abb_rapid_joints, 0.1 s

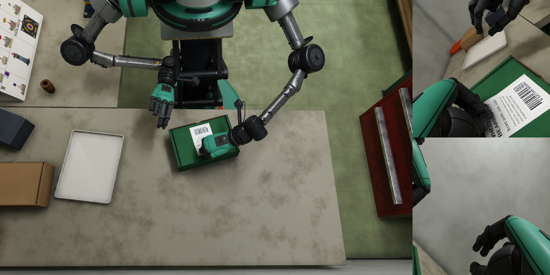R joints 35 51 -78 136 -62 -92 76, 435 -147 156, 82 -31 -47, 53 10 85, 15, tips 15 32 124, 23 62 125, 6 62 126, -10 41 66, -21 39 60. L joints 60 34 -58 90 90 -58 -44, 514 6 83, 4 -20 -98, -14 97 -21, 0, tips 16 -46 121, 25 -52 126, 5 -46 123, -10 -43 57, -22 -41 51. Torso joints 236. Base. Camera 831 -54 1111, -33 5 -94, 8 100 3
T_ROB_R: MoveAbsJ [34.7,51.4,-78.5,135.7,-61.6,-91.5,76.4], vmax, fine, tool0;
T_ROB_R: g_MoveTo 15.0;
T_ROB_R: Set_thumb [14.9,31.8,124.1];
T_ROB_R: Set_index [23.4,61.7,125.4];
T_ROB_R: Set_middle [6.0,62.1,125.6];
T_ROB_R: Set_ring [-10.0,40.5,65.9];
T_ROB_R: Set_little [-21.5,38.6,59.7];
T_ROB_L: MoveAbsJ [59.6,34.0,-58.2,90.1,90.3,-58.2,-43.7], vmax, fine, tool0;
T_ROB_L: g_MoveTo 0.0;
T_ROB_L: Set_thumb [16.0,-46.2,120.6];
T_ROB_L: Set_index [25.0,-51.6,125.9];
T_ROB_L: Set_middle [4.9,-45.7,123.0];
T_ROB_L: Set_ring [-10.2,-42.5,56.8];
T_ROB_L: Set_little [-21.9,-41.5,51.2];
Set_torso [235.5];
Set_base [0.0,0.0,0.0];

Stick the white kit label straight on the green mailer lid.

T_ROB_R: MoveAbsJ [34.8,51.3,-78.4,135.7,-61.5,-91.5,76.2], vmax, fine, tool0;
T_ROB_R: g_MoveTo 15.4;
T_ROB_R: Set_thumb [15.0,31.5,124.2];
T_ROB_R: Set_index [23.5,61.8,125.5];
T_ROB_R: Set_middle [6.0,62.1,125.5];
T_ROB_R: Set_ring [-9.8,40.4,66.1];
T_ROB_R: Set_little [-21.2,38.6,59.8];
T_ROB_L: MoveAbsJ [59.3,34.7,-59.0,91.6,87.6,-57.0,-39.7], vmax, fine, tool0;
T_ROB_L: Set_thumb [13.9,-41.8,121.3];
T_ROB_L: Set_index [24.6,-50.8,125.7];
T_ROB_L: Set_middle [5.0,-49.3,125.4];
T_ROB_L: Set_ring [-10.2,-41.5,59.8];
T_ROB_L: Set_little [-21.1,-40.3,53.8];
